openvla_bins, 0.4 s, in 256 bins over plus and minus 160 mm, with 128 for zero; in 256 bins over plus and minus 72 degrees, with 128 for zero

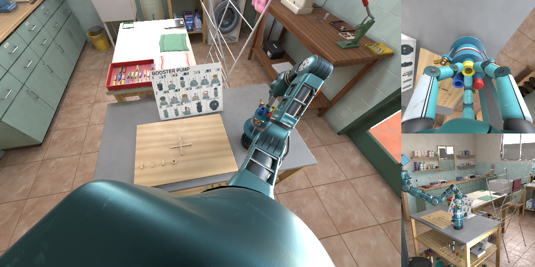R 317 -116 671, 0 54 84, 13 83 -54, 20, tips 0 -19 151, 17 10 152, -14 8 152. Base. Head 34 57. Camera 795, 0 -54 -84

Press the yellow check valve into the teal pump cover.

128 133 136 128 128 128 8 128 131 126 125 126 125 131 126 125 128 128 128 128 128
